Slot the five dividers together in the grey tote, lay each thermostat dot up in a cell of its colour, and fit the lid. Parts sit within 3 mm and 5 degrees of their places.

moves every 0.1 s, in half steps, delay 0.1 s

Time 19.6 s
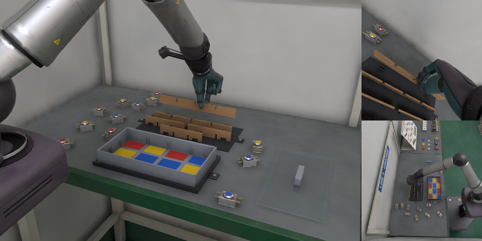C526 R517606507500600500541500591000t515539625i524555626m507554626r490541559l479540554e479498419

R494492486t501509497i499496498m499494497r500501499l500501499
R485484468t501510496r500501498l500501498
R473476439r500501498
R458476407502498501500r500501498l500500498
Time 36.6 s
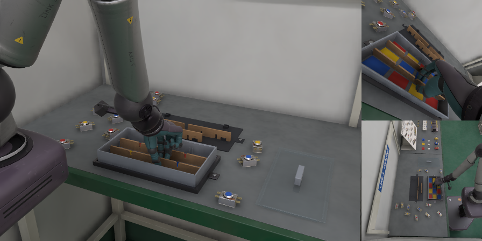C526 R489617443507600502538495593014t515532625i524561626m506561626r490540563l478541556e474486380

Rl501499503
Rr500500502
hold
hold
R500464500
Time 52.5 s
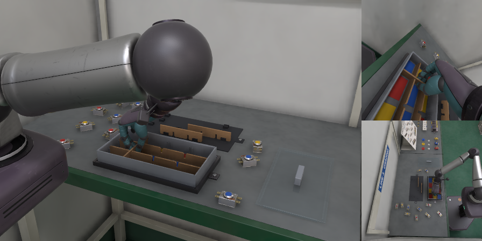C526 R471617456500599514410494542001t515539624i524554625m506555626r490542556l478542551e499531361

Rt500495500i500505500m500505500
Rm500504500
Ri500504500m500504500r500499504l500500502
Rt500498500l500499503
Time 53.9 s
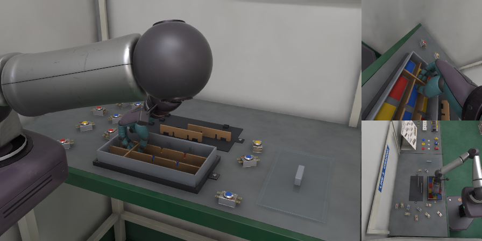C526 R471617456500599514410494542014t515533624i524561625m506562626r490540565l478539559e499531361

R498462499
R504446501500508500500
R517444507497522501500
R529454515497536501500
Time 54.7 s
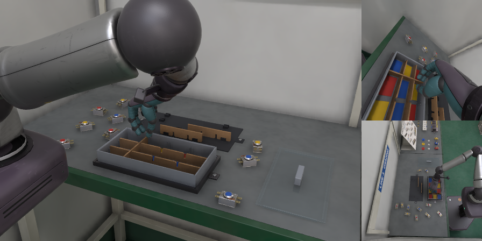C526 R480606461503599511426495567014t515533624i524561625m506562626r490540566l478539559e495520359

R554490530497548501500
R553492531497548501500
R555492532497548501500
R555494532497546501500
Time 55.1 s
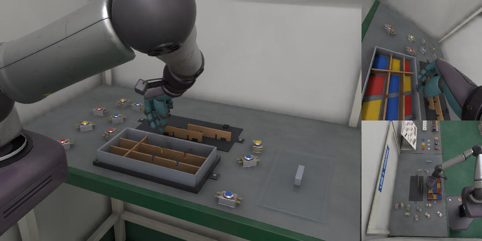C526 R489605466504600508447496584014t515533624i524561625m506562626r490540566l478539559e493515363

R555494530497546501500
R555496530497548503500
R554498530497548503500
R555500532497548503500
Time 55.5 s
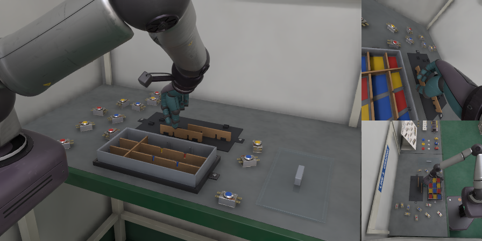C526 R497604470504600505467497594014t515533624i524561625m506562626r490540566l478539559e492510367

R553502531497548503500
R555502532497548501500
R555502530497548501500
R555502530497546501500
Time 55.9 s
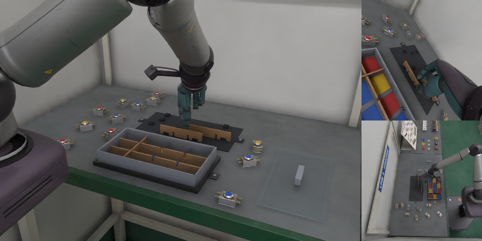C526 R506605475503600502494498600014t515533624i524561625m506562626r490540566l478539559e490504376

R555504530499546504500
R554508530499548504500
R552512529499548504500
R547516525499544502500
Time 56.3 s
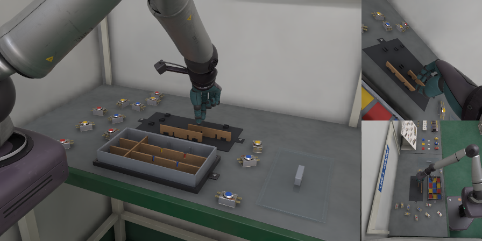C526 R515606480501600500520500598014t515533624i524561625m506562626r490540566l478539559e487499387

R536518520500538500500
R524516512500526500500
hold
hold
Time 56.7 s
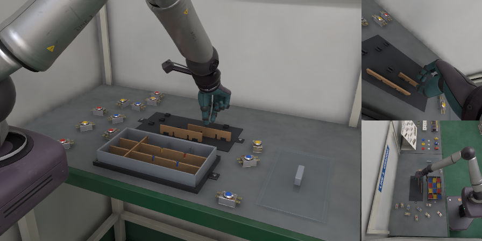C526 R521609484500600500540500592014t515533624i524561625m506562626r490540566l478539559e484496400

hold
R499500497500502500500
hold
hold
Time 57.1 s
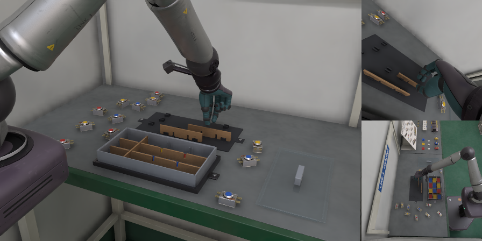C526 R521609484500600500541500591014t515533624i524561625m506562626r490540566l478539559e484496401

R498512499
R500526500
R499538502
R500538500
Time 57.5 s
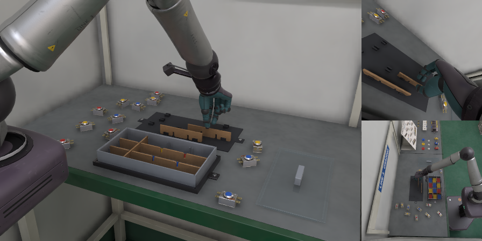C526 R521612484499600500541500591014t515533624i524561625m506562626r490540566l478539559e484497402

R498530499
R499518497
R498508499
hold
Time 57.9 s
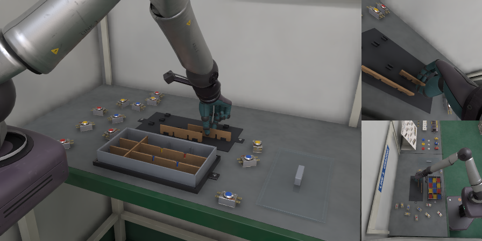C526 R522617484499600500541500591014t515533624i524561625m506562626r490540566l478539559e486500403

hold
Rt500505500i500495500m500494500
hold
Rt500505500i500495500m500494500
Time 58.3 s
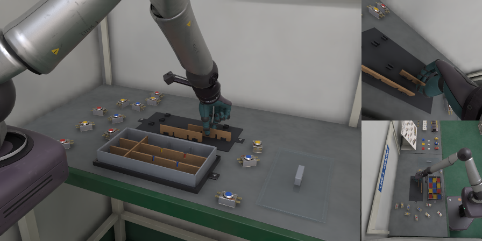C526 R522617484500600500541500591007t515536624i524558626m506557626r490540566l478539559e487500404

Rt500504500i500495500m500494500
Rt500504500i500495500m500494500
Rt500501499i500499499m500498499
Rt501506498i499498499m499498498r500500498l501500499
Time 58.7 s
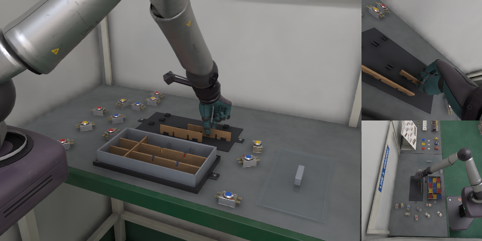C526 R522617484500600500541500591001t515537625i524554626m507553627r490540566l478539559e486500404

Ri499499499r500500497l501500497
R499496497t501507498i499497499m500496498
R499486497r500500497l500500498
R499472497r500500497l500500498
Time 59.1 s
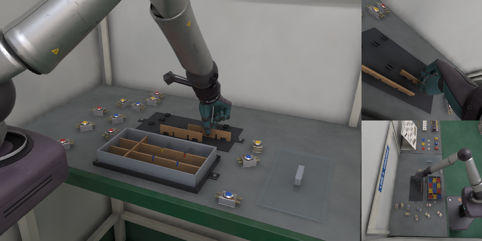C526 R522617484500600500541500591001t515539624i523554625m507554626r491540563l479539556e486500403

R498448499
R498432499
R498442499r499501499l500501499
hold
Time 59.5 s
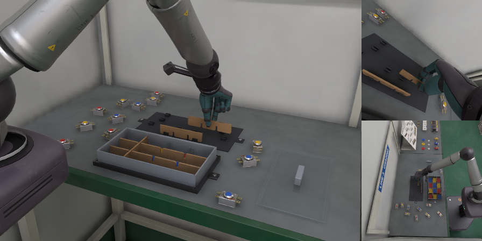C526 R522609484500600500541500591000t515538624i523554625m507554626r491540561l479540555e484497402

hold
Rt500506498r500501499l500500499
hold
hold
R496492492500490500500t501508498m499495498r500501499
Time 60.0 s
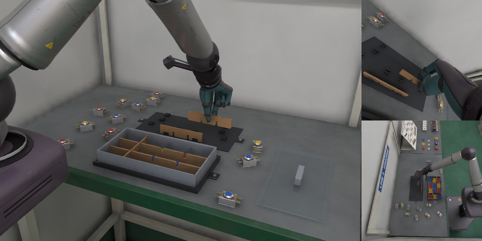C526 R522607484500600500541500591000t515538624i523554625m507554626r490541559l478540553e482495400

R492486487500480500500t501509497i499496499r500501498l500501499
R488482473500468500500l500501498
R482482463502458501500r500501498
R478484455502452501500e540550393
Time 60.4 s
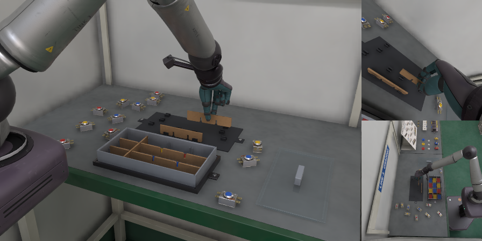C526 R521605482500600500533500594000t515539624i523554626m506553626r490542558l478541552e485496395

R477486453503450499500e538558394
R477488453503450499500e533560403
R478490451502450501500e527558414
R478492451502448501500e521556427
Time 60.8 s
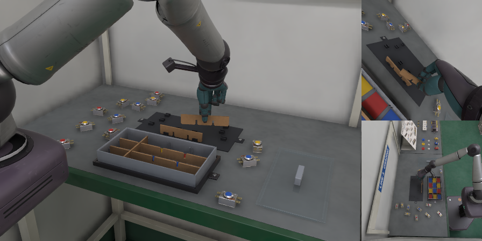C526 R517603475500600500507500600000t515539624i523554626m506553626r490543557l478541551e490504378

R478494451502448501500e518554436
R476496450502448501500
R475496452501450503500
R475498452501450503500
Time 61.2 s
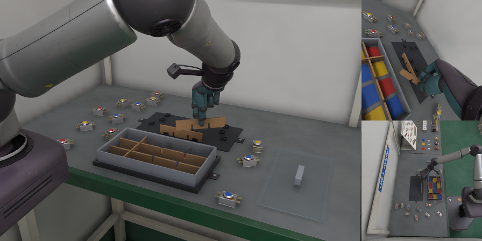C526 R513602466500600501474499597000t515539624i523554626m506553626r490543557l478541551e494515365

R475498452499450502500
R476500450500448500500
R475500452500448500500
R476502450499448502500
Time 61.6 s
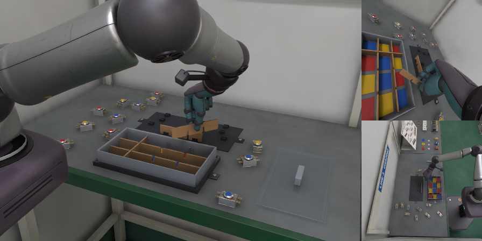C526 R510602460499600501451498587000t515539624i523554626m506553626r490543557l478541551e495519361

R475502452499448502500
R475504452499450502500
R475504452499450502500t500508497r500500499
R475506452499450502500
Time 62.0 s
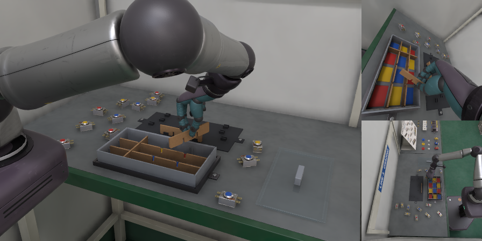C526 R506603452498600501428498570000t515539624i523554626m506553626r490543557l478541551e496523359

R477508455500450500500
R480514462500456500500e508524501
R486514472500464500500e508522502
R491512482499476502500e507516504
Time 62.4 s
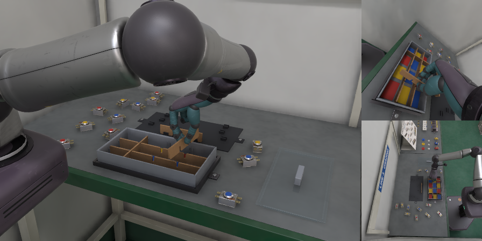C526 R503605444497600500411497545000t515539624i523554626m506553626r490543556l478541551e497527358

hold
hold
hold
hold
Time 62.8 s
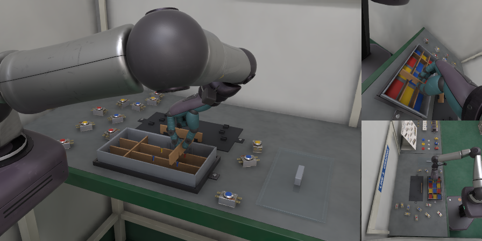C526 R502606442497600500408497538000t515539624i523554626m506553626r490543556l478541551e497527359

R498498499503498505500
R500500500505498510500
R500506500505498510500
R500516500
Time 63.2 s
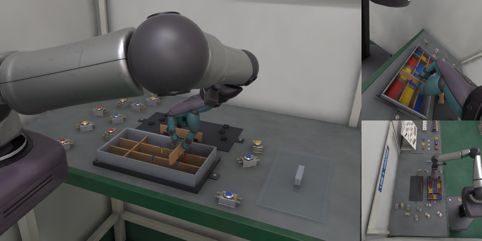C526 R502606442493600501407493537000t515539624i523554626m506553626r490543556l478541551e498529359

R498522499
R498524499
R496518501
R496514501
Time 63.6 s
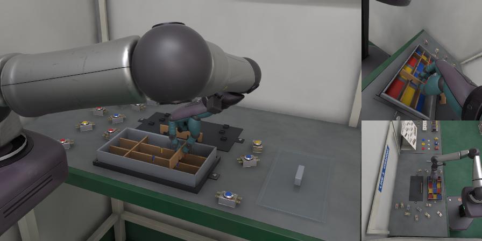C526 R502610443492600502407491537000t515539624i523554626m506553626r490543556l478541551e499532359

R494510500
R494510500
R496510501
R497510501
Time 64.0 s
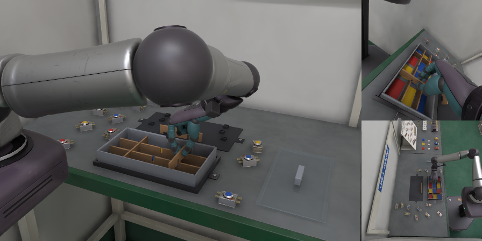C526 R501611443492600502407491537000t515539624i523554626m506553626r490543556l478541551e499533360

R498506499
hold
hold
hold
R498512499
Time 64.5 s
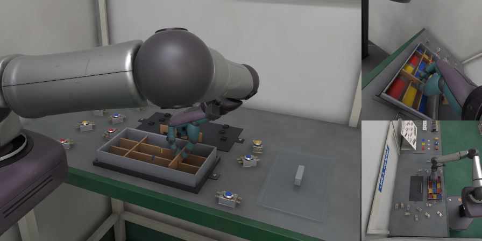C526 R501613443492600502407491537000t515539624i523554626m506553626r490543556l478541551e499533360

R500524500
R500526500t499508498
R498520499t499506498i500497499m500497498
R498512499t500502499i500499499m500499499
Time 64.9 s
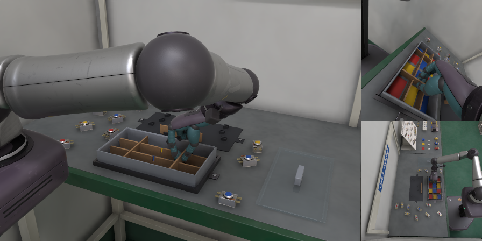C526 R502615443491600502407491537000t515539624i523554626m506553626r490543556l478541551e500535360

Rt500499500i500501500m500501500
Rt500497500i500503500m500503500
Rt500495500i500505500m500505500
Rt500493500i500507500m500507500r500500503l500499501
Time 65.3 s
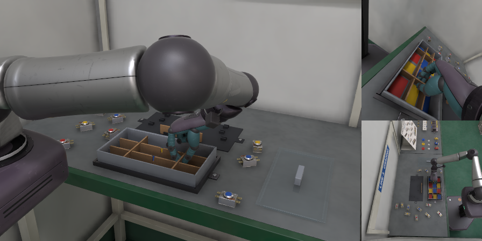C526 R502617443492600502407491537003t515537624i524556626m506555626r490543556l478541551e500536361

Rt500497500i500505500m500505500r500499504l501498505
Ri500502500r500498507l501499504
Rr500499504
Rr500501503l500500502
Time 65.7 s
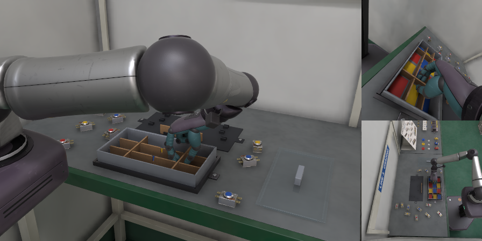C526 R502617443492600502407491537014t514532624i524562626m507561626r490541560l479540555e500536361

Rr500500502
Rl500500502
Rr500500502l500500502
Rr500500502
Rr500499501
R498484499r500499501l501500501
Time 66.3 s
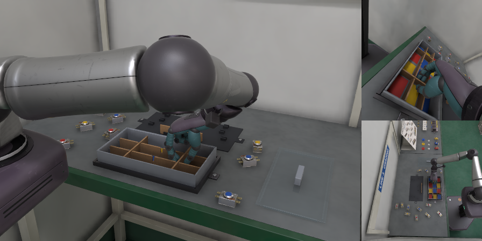C526 R502617443492600502407491537014t515533624i524562626m507562626r490541566l478540559e500536361

R498460499
R497444503500508500500e490476486
R497446510500524500500
R496456520501538498500
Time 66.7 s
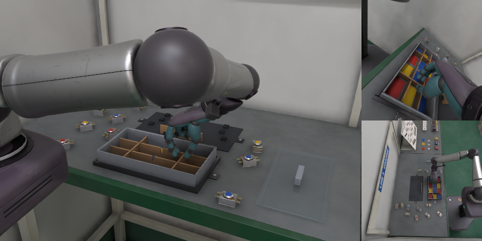C526 R502611443492600502408491539014t515533624i524562626m507562626r490540566l479540559e499533360

R497468530499546497500
R497476537499548497500
R497480541499550497500
R497484543499550497500
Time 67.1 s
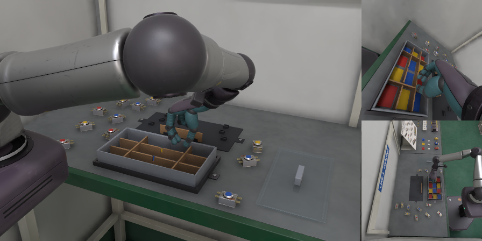C526 R502606448494600503420493560014t514533624i524562626m507562626r490540566l479540559e497528357

R496488545499550497500
R496490545499550497500
R496492547499550497500
R496494547499550497500
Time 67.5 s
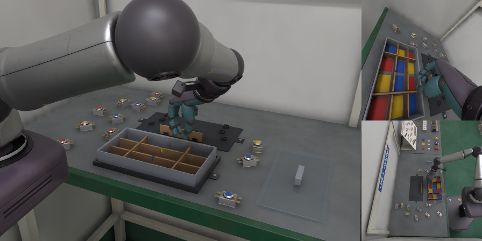C526 R502604456496600504443495582014t514533624i524562626m507562626r490540566l479540559e494521357

R496496547501550498500
R496496545501548498500
R496498545499550497500
R496498545499550497500
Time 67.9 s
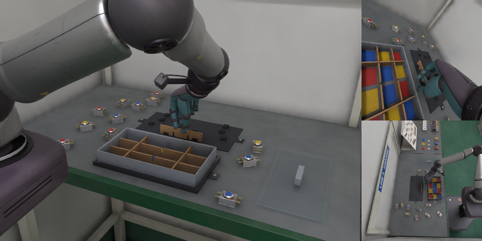C526 R501604464498600504468496595014t514533624i524562626m507562626r490540566l479540559e492513362

R496500547498550499500
R496502547498550499500
R498504547498550499500
R496506545496548499500
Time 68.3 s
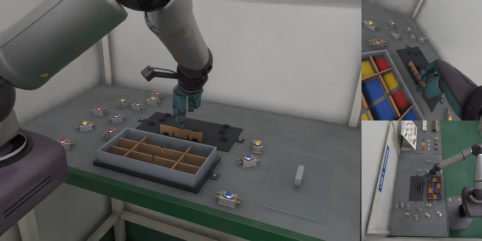C526 R501605472499600502495498600014t514533624i524562626m507562626r490540566l479540559e488502374

R498506546496550499500
R499508544496550499500
R497512543498550499500
R497516535499546497500
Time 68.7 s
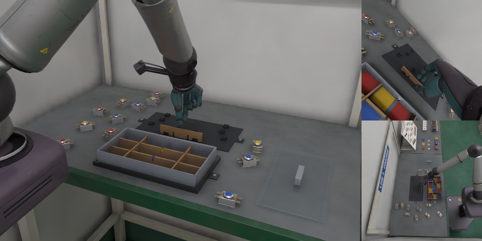C526 R501606478499600501520500598014t514533624i524562626m507562626r490540566l479540559e483493388

R498516527499538497500
R501514515499528497500
hold
hold
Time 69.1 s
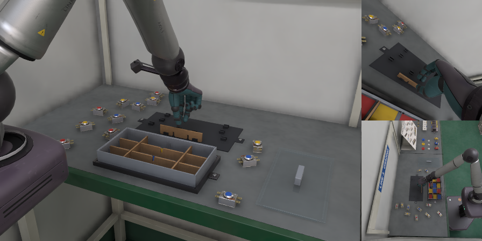C526 R501609483500600500540500592014t514533624i524562626m507562626r490540566l479540559e472487407

hold
hold
hold
R499512497
R499526497
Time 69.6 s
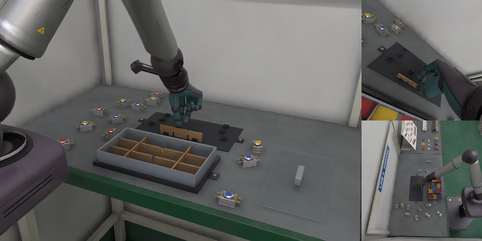C526 R501609483500600500541500591014t514533624i524562626m507562626r490540566l479540559e472487408

R501538498
R500540500
R499532497
R499520497
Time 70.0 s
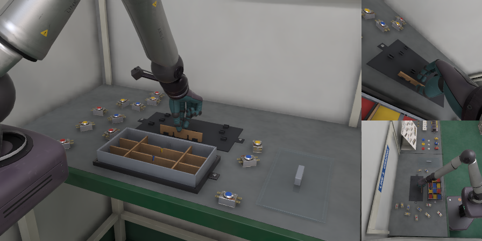C526 R501615483500600500541500591014t514533624i524562626m507562626r490540566l479540559e475490411

R499508497
hold
hold
Rt501504501i500495500m500494500
hold
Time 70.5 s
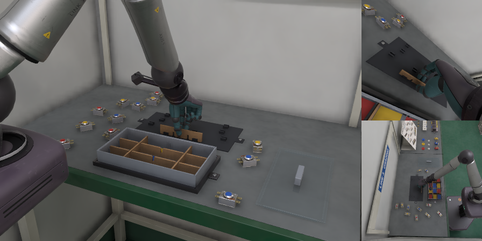C526 R501617483500600500541500591014t514533624i524562626m507562626r490540566l479540559e476491411

Rt500505500i500494500m500494500
Rt500506500i500494500m500494500
Rt500506500i500494500m500495500
R499488497t500502499i500498499m500498499
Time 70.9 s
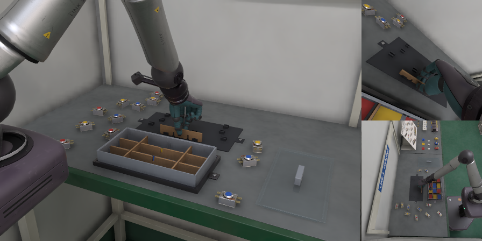C526 R501617483500600500541500591002t515538625i524555626m507555626r490540566l479540559e476491411

R499474497t501506497i499497498m499497497r500500498l500500499
R499448497t501507497r500500497l500500497
R499432497t501509497i499496499m500496498
R498442499t501508498m500496499r500500497l500500498
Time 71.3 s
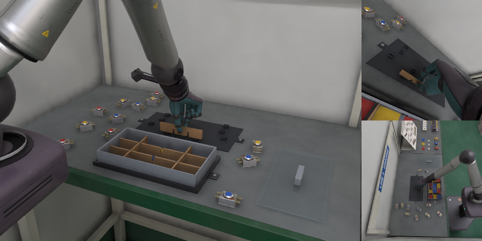C526 R501613483500600500541500591001t515538624i524554625m506554625r490540564l479540558e474489410

R498466499r500500497l500500498
hold
hold
Rr499501498l500501498
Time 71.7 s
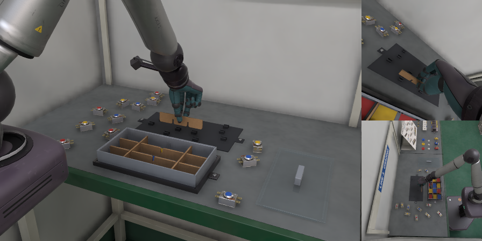C526 R501606483500600500541500591000t515538625i524554626m507554626r491540561l479540555e471485407

hold
R497496497502496501500t501510497i499495498m499495498
R496490492502488501500r500501498l500501499
R492486485500476500500l500501498
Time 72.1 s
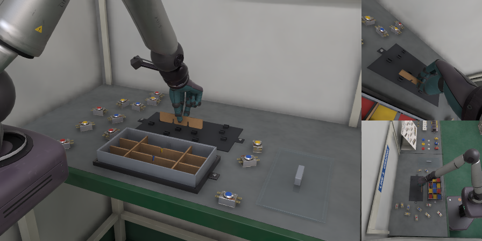C526 R501606483500600500540500592000t515538625i524553626m506553626r490541559l478541553e472486405

R489484474500464500500r500501498
R485484468503456499500
R484486464503450499500
R485486462503450499500m500495497r500501499
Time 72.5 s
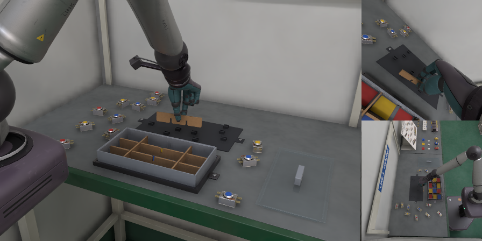C526 R500604479500600500525500597000t515538625i524553626m506553626r490542557l478542551e477488394

R485488462502450501500
R484490459502450501500
R484492459502450501500
R482494459502450501500
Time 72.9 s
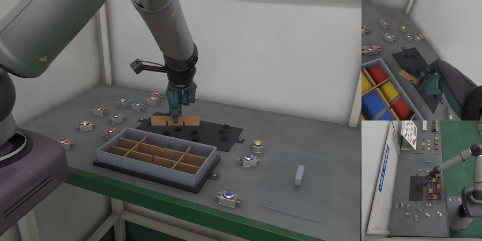C526 R497603473500600501493499600000t515538625i524553626m506553625r490543556l478542551e487500374

R483496461502450501500
R481498460502450501500
R481500460502448501500
R482500459502448501500
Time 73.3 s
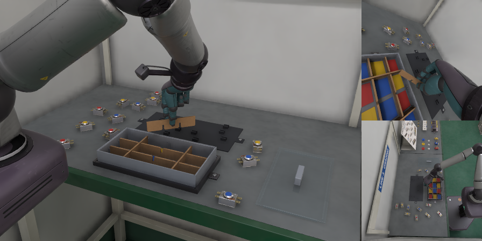C526 R494602466500600502466498594000t515538625i524553626m506553625r490543556l478542551e491509364

R482500459502450501500
R481500460502450501500
R481502460502450501500
R481504460500450500500
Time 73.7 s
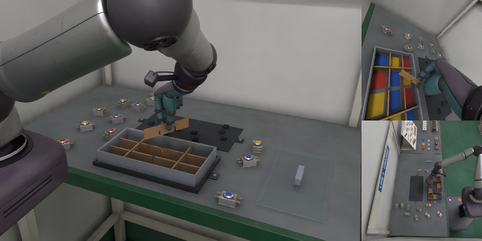C526 R492602461499600503443497582000t515538625i524553626m506553625r490543556l478542551e493515360

R483504461500450500500e514538490
R483506461499450502500
R483508461499450502500
R484512465499454502500
